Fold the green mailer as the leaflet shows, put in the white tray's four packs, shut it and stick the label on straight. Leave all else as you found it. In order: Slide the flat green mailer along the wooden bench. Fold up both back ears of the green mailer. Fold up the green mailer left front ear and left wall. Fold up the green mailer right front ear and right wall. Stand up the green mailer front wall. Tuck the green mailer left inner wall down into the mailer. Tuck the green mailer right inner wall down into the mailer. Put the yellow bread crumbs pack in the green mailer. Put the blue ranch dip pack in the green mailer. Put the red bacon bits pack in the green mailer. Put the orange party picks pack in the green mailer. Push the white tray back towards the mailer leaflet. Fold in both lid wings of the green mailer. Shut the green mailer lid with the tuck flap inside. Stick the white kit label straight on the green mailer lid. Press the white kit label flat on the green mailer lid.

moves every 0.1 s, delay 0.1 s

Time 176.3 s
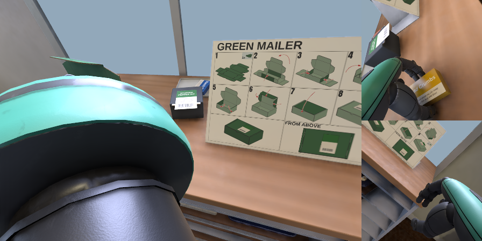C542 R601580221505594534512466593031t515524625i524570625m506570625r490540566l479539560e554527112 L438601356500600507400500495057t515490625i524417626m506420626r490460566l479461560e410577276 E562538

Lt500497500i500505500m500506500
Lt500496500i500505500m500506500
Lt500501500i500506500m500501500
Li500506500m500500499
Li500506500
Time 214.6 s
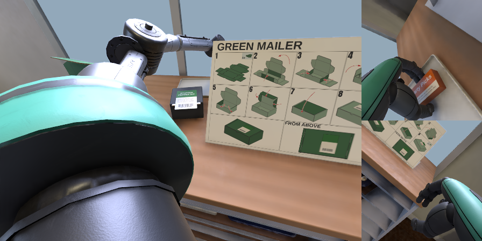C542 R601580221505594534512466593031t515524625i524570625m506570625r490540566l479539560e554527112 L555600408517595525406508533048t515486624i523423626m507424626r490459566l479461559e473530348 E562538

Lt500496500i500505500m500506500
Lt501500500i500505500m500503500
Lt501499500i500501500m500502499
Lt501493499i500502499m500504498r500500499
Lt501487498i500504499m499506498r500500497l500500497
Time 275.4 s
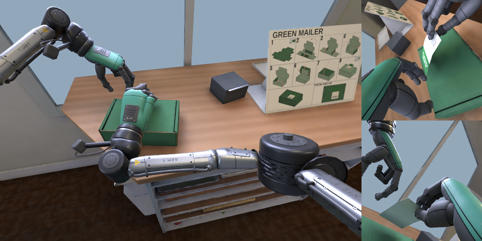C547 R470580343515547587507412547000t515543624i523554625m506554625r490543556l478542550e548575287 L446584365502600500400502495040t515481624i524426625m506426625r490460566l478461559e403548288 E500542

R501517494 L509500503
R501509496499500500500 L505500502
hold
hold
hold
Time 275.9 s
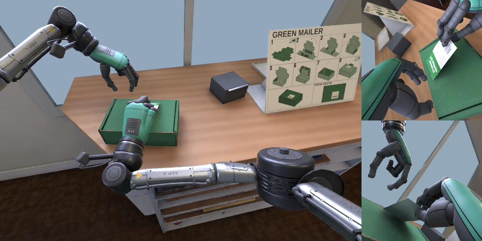C547 R470584341514549586507413548000t515543624i523554625m506554625r490543556l478542550e548578285 L449584366502600500400502495040t515481624i524426625m506426625r490460566l478461559e404548289 E500542

R500504497499501500500 L520503493
R500510495498502500500e497509492 L539506488
R500512495497501500500e498513489 L545508485
R501511496496501500500e499511491 L543509484500500499500
R501512497494501500500 L531515482
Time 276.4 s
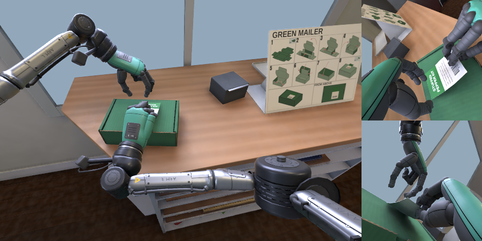C547 R470589340516552584508415551000t515543624i523554625m506554625r490543556l478542550e547581282 L464587361501600500400501495040t515481624i524426625m506426625r490460566l478461559e405551288 E500542

R500511499494500500500 L517521481
R499507499 L506522488
R500502499499500500500 L501518496
R500500500 L500510500
hold
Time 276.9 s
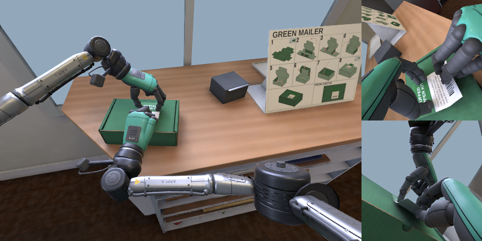C547 R470593339516557580508418557000t515543624i523554625m506554626r490543556l478542550e547583280 L471596355502600501400502495040t516481624i524426625m506426625r490460566l478461559e404557286 E500542

hold
Lt499500501
Rt500508498i499496499m500494497
Rt500503499i500499499m500498499 Lt499499501
Rt500499500i500501500m500501500
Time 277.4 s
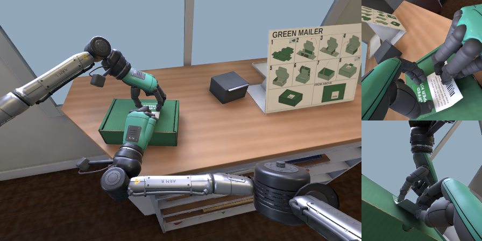C547 R470593339516557580508418557000t515543624i523554625m506554626r490543556l478542550e547583281 L471596355502600500400502495040t516481625i524426625m506426625r490460566l478461559e404557286 E500542

Ri500501500m500501500 L499503500
R500499500t500498500i500502500m500502500
Rt500498500i500503500m500503500 Lt498500499
Rt500494499i500506500m500506500r500499501l500499501
Rt500487499i500511501m500510500r500499502l501497503
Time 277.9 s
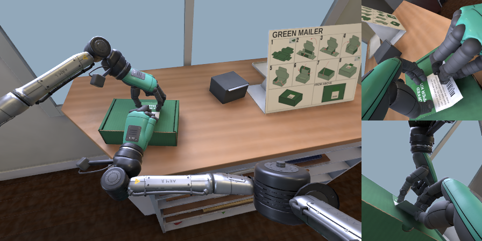C547 R470592339516557580508418557004t515538625i523557625m506557626r490543556l478542550e547583281 L471596355501600500400502495039t515480625i524426625m506426625r490460566l478461559e404557286 E500542

Rt500487499i500508501m500508500r500498506l500499504
Rt500490499m500504500r500499504l501498504
Rt499492499r500499507l501499505
hold
Rt499493501r500499503l500501503
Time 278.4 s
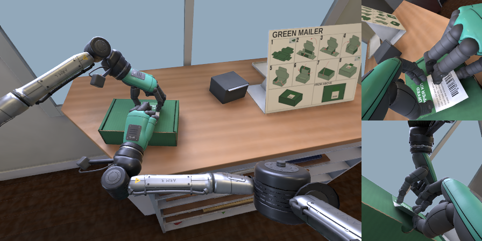C547 R470592340516557580508418556022t515528623i523565626m506566626r490540564l479539557e547583281 L471596355502600500400502495040t515481624i524426625m506426625r490460566l478461559e404557286 E500542

R499500498r500500501l500500502
R499499498r500500501
R500499498t499494502
R500499498 Lt498500501
R500499499
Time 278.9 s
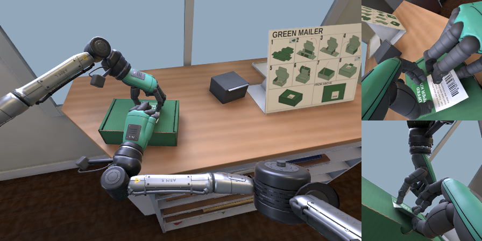C547 R470591339516557581508418557025t515525624i523565626m506566626r490540566l479539560e547583281 L471596355502600500400502495039t515480624i524426625m506426625r490460566l478461559e404557286 E500542

R500498499t499497501 Lt498500501
R500498496
R500498493t500499501 Lt498500500
R499499490t500504500
R499498488e499507493
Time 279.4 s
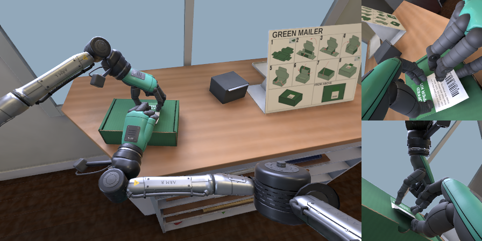C547 R470591336516557580508418557027t514524625i523566626m506566626r490540566l479539560e547583280 L471596355502600500400502495039t515480625i524426625m506426625r490460566l478461559e404557286 E500542

R499497483t501504499e499511488
R499496480e499513486 Le502504499
R500497487e499508491 Lt498501499
R500499496
hold
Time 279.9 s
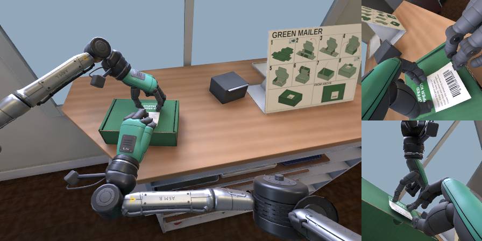C547 R470589329516557580508418557023t515528624i523566626m506566626r490540566l479539560e547588276 L471597355502600500400502495039t514480624i524426625m506426625r490460566l478461559e404558286 E500542

Lt499501500
R500500500
hold
R512497500e511506495 L500497501
R533493500e532509491 L500489501
R549489500e547506491 L501486506t500500501
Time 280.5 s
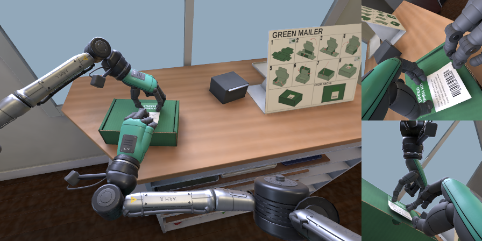C547 R474588329516558580508418557023t515528624i523566626m506566626r490540566l479539560e553590273 L471596355502600500400502495040t514481624i524426625m506426625r490460566l478461559e404557286 E500542

R554487500e550506486 L501491516t501500500
R554488500e550502484 L502501519
R553489500e551494487 L501510512
R540491500e540491492 L499512505
R519495499 L499509501
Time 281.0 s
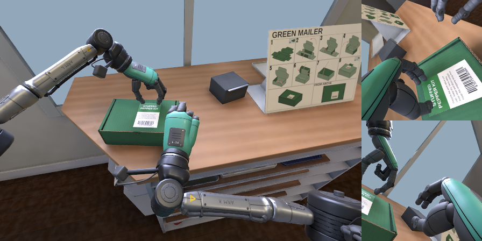C547 R502582329516557580508418557023t515528624i523566626m506566626r490540566l479539560e579589267 L471596361502600500400502495040t514481624i524426625m506426625r490460566l478461559e409556289 E500542

L500500500
L499493499
L499489491
L499490476
L499494461
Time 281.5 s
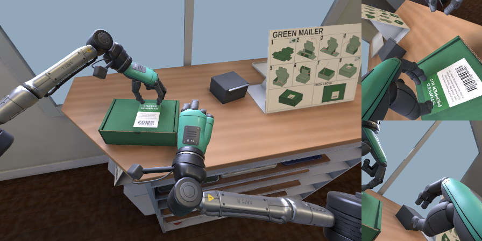C547 R505581329516557580508418557023t515528624i523566626m506566626r490540566l479539560e580589266 L471593358502600500400502495040t515481624i524426625m506426625r490460566l478461559e405556287 E500542

L498497452
L498504459
R500500500 L499512478
L500513493
L501508500
